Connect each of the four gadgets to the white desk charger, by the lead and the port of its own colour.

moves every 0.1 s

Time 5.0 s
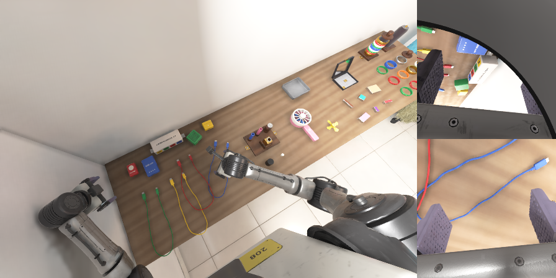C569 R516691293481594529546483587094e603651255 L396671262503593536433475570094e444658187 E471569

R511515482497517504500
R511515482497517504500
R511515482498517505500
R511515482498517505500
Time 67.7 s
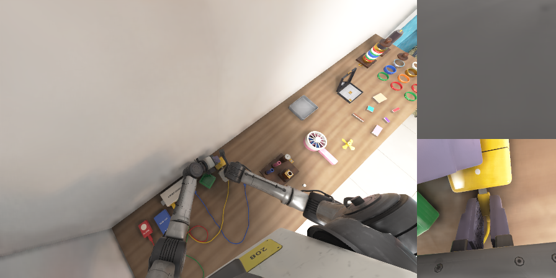C569 R521720291486597521582500557012e598654245 L512715306567556548553418523000e469655209 E471569

R493499507 L500516487
R491498510 L500517486
R490498510 L500517486499501502500
R491498509 L501517485
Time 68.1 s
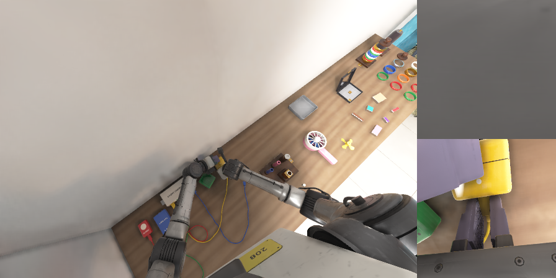C569 R520720292487597519582500557012e596654247 L512715306566556549553418522000e469655209 E471569

hold
R491498509
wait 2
R492498507 L501517486
R493499505 L501516487
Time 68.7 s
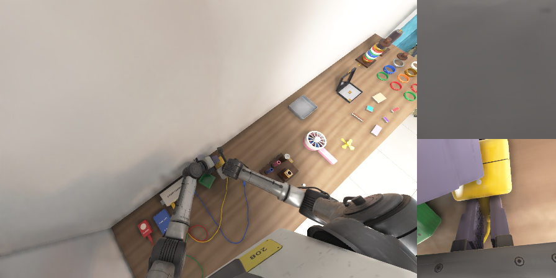C569 R520720293488598518582500557012e596654247 L512715306566556550553418522000e469655209 E471569

R496499502 L500514489
R498500499 L499512492
R499500497 L498511493
R500500496 L498510494
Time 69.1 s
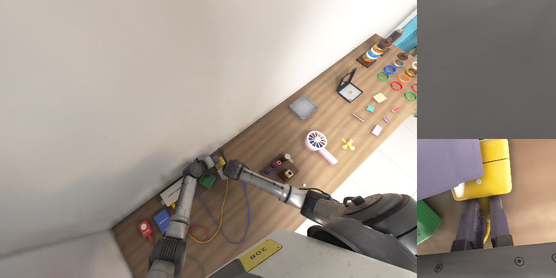C569 R520720292486597520582500557012e597654246 L512715306567556549552418523000e469655209 E471569

hold
R501500496
hold
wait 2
L499504497
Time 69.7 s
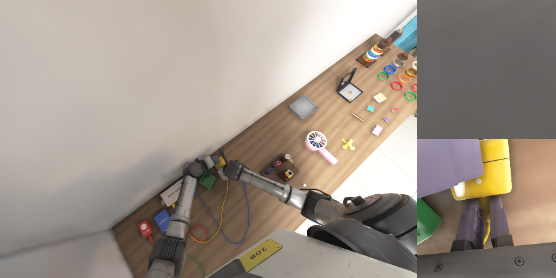C569 R520720292485597521582500557012e597654246 L512715306567556548552418523000e469655210 E471569

R501500496500500500510 L500499499
L500498500
hold
hold
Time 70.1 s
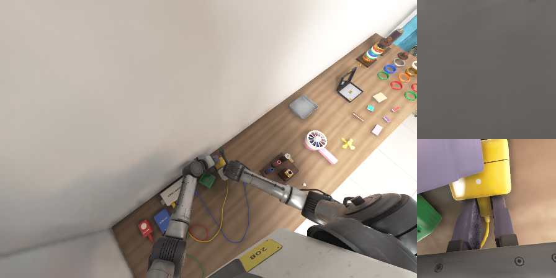C569 R521720292485597521582500557021e597654245 L512714306566558547554419523000e469655210 E471569

hold
hold
L500500500
L500495499
R500500500 L499489496
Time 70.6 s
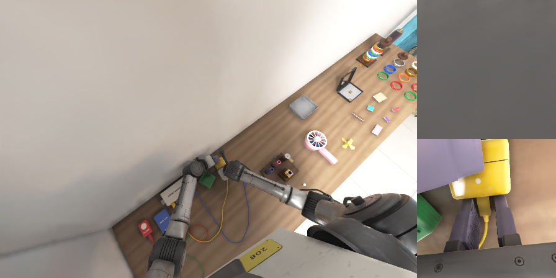C569 R521720292485597521582500557022e597654245 L512713306566558547554419523000e469655210 E471569

R500494500 L498486488
R500486500 L496486477
R500476499 L494491464
R500469499 L492498454
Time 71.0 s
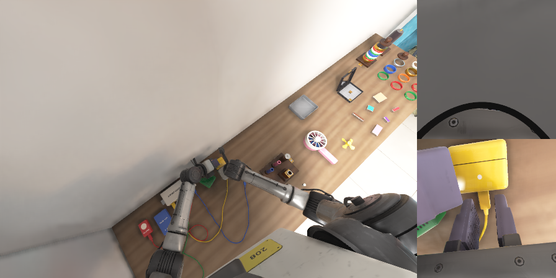C569 R521714292485597521582500557022e599653246 L511708297566558547555419523000e467658198 E471569

R500471499 L493501449
R500479500 L496501449
R500489501 L503497451
L510494452
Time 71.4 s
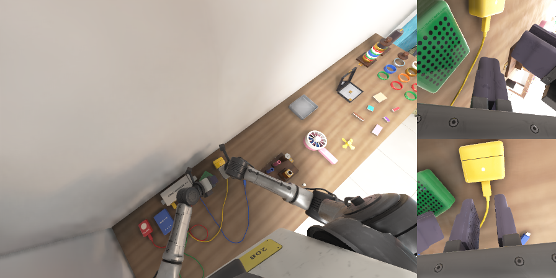C569 R521705292485597521582500557022e600653246 L509707276566558547555419523000e464660176 E471569

L517491455
L519490459
L516492470
L510495480
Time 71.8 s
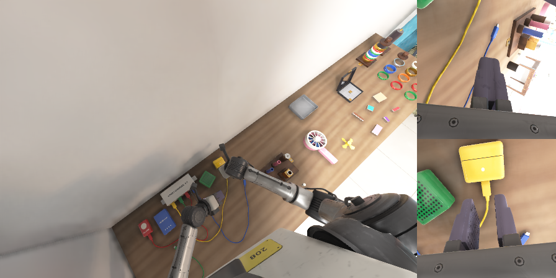C569 R521705292486597521582500557022e600653246 L516703259566558547554419523000e467657160 E471569

L504497491
L501499497
hold
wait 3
R500500502
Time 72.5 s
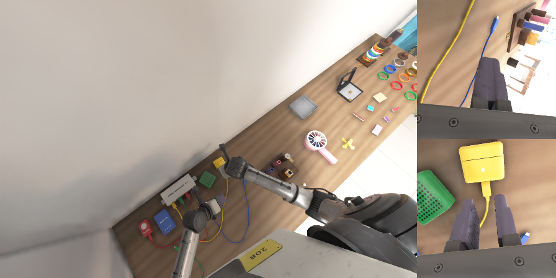C569 R521705292485597521582500557022e600653246 L517703256566558547554419523000e468656157 E471569

hold
R500500502
hold
hold
B500500501
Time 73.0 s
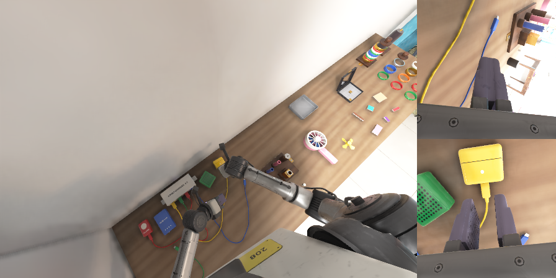C569 R521705292486597521582500557022e600653247 L517703256566558547554419523000e468656157 E471569

B500500507
B500500518
B499500531
B498500544
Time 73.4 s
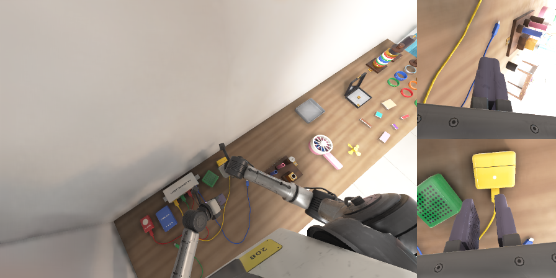C569 R521705292486597521582500557022e601653245 L517703256566558547554419523000e467656158 E471569

B498500555
B498500565
B498500571
B498500575
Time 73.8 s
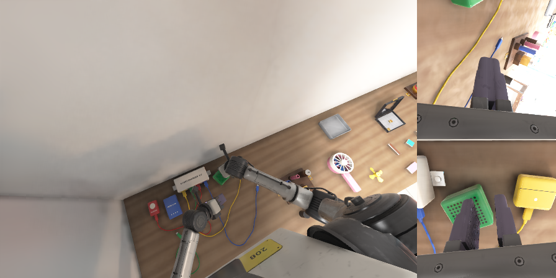C569 R520705292486597521582500557022e601653244 L517703256566558547554419523000e467656159 E471569

B498500578
B498500578
B498500575
B498500570
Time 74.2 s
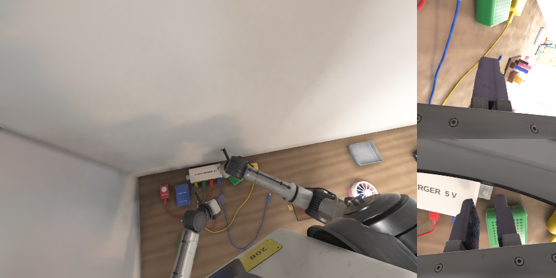C569 R520705292486597521582500557022e601653245 L517703256566558547554419523000e467656159 E471569

B499501562
R500500500 B499501553
B499500542
B499500530
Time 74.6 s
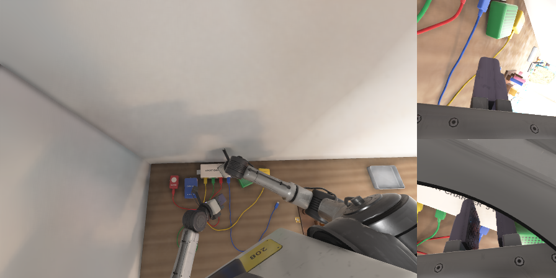C569 R520705292486597521582500557022e601653246 L517703256566558547554419523000e467656158 E471569

B500500517
hold
hold
hold
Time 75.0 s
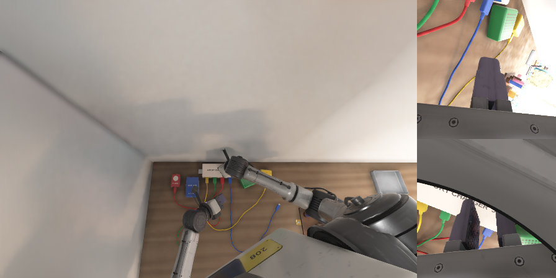C569 R520705292486597521582500557022e600653247 L517703256566558547554419523000e468656157 E471569

hold
hold
R495501494500501500506 L493500497499499502500
R490502486 L485501492498499505500
R480503474500502500500 L472502485497498510500
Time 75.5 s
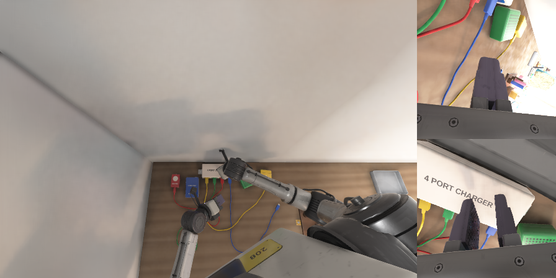C569 R519705290486597521583500556026e598654245 L514703255564561547557421524000e467656155 E471569

R474504466501503500500 L463502480496497513500
R469505459501504500500 L457502477496496515500
R468505457500504501500 L454502476495496516500
R467505457500504501500 L453502476495496517500
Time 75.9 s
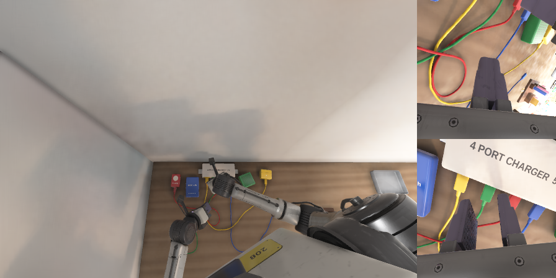C569 R507707274486597522586500552028e589657233 L497703246547575546570437532000e463652145 E471569

R468505458501504500500 L453502477495496517500
R467505457501504500500e472502474 L453502476495496517500
R467505457500504500500 L453502475494496517500
R468505458500504501500 L454502476494496516500
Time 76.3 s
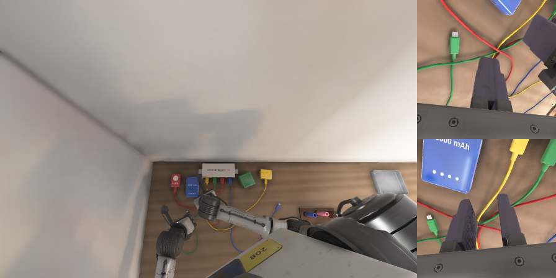C569 R493709255488596524589500546028e577658222 L477704235524588541581458541000e459648136 E471569

R469506458500504501500 L453501476495496516500
R470508459500503500500 L452501475495496517500
R472509464500502500500 L453501475495496517500
R479509473 L456500477495497516500
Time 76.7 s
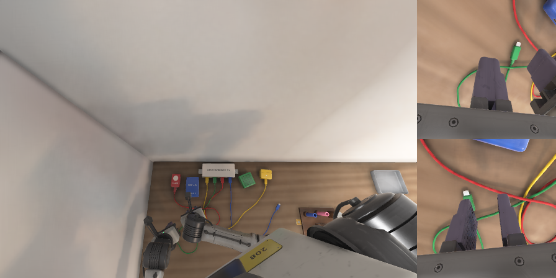C569 R480712238488596525591500542028e565656211 L457704225500594535586482548000e455643129 E471569

R488507483500501500500 L460500479495497515500
R495504492 L469500484496497511500
L479500490498498507500
R500500500 L490500495499499504500
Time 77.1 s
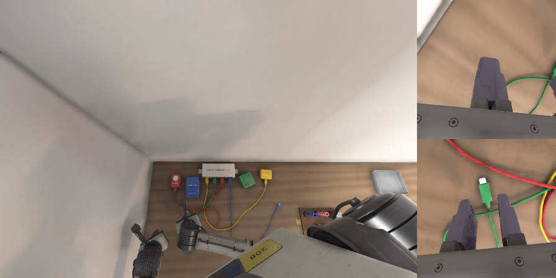C569 R477714234489596525591500541028e561655209 L444704217484594529586499551000e453640125 E471569

hold
hold
hold
R498503504500499500500
